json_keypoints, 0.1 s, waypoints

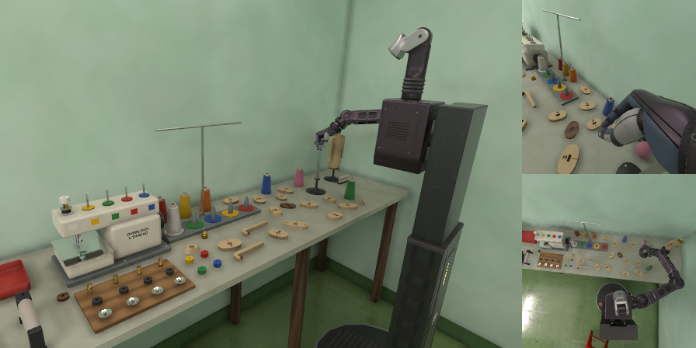R 510 -234 277, -14 46 -88, 95 32 2, 0, tips 13 31 104, 14 45 106, 5 37 62, -9 34 56, -18 33 50. Base. Camera -308 1131 625, 63 -72 -30, -74 -67 5
{"arm": {"points": [526.9, -289.0, 381.8, 500.4, -236.9, 276.5, 519.3, -230.4, 276.9], "thumb": [12.6, 31.4, 104.5], "index": [13.7, 45.1, 105.7], "middle": [5.1, 36.6, 62.2], "ring": [-8.7, 34.1, 55.8], "little": [-17.6, 32.6, 50.0]}, "base": [0.0, 0.0, 0.000]}

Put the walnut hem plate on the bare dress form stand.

{"arm": {"points": [524.9, -282.2, 375.6, 488.9, -233.1, 269.7, 532.5, -220.7, 270.4], "thumb": [12.6, 8.4, 104.5], "index": [12.6, 69.1, 105.7], "middle": [5.1, 36.6, 62.3], "ring": [-8.8, 34.1, 56.0], "little": [-17.3, 32.6, 49.9]}, "base": [-0.1, -0.4, 0.000]}
